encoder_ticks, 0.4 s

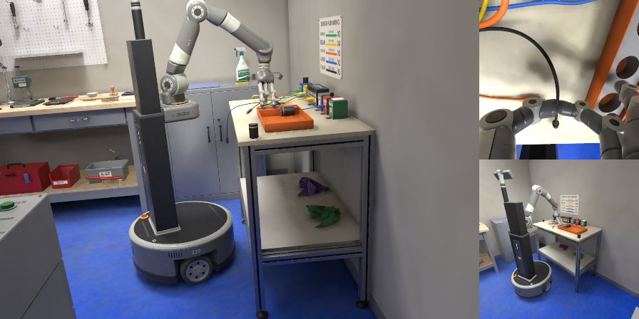R joints 49 21 36 111 -43 69 82, 486 -183 911, -13 -11 -99, -20 -97 13, 0, tips 0 -12 158, 30 94 176, 0 6 160, -30 94 177. Torso joints 661. Base. Camera -406 -2128 1274, 33 89 -30, 93 -37 -8
2604,2292,2456,3315,1563,2838,2984,0,0,-12,158,30,94,176,0,6,160,-30,94,177,661,0,0,2048

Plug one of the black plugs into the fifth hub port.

2604,2291,2456,3315,1563,2837,2984,23,0,-25,158,30,121,160,0,23,160,-30,119,162,661,0,0,2048
